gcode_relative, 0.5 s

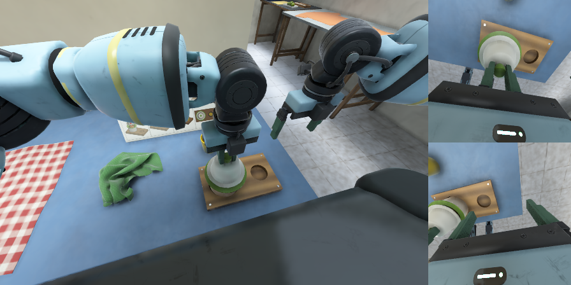R 401 -312 195, 0 0 -100, -1 -100 0, 110. L 372 -103 179, 0 -1 -100, 1 -100 1, 22. Base. Head -15 52. Camera 189 -19 497, 60 -16 -79, -26 -97 0

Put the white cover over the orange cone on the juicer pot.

T2 G91 G1 X-0.1 Y-0.8 Z-10.3 A0.0 B0.0 C0.0 S0.0
